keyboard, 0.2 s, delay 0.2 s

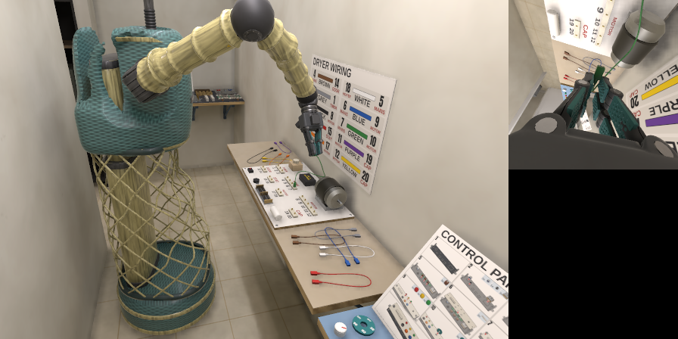R 253 478 1140, 15 82 -55, 97 0 26, 11. Base. Camera 1589, 2 45 90, 100 -3 0

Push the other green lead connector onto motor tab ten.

> a2 f49 s10 k4 l1 x2
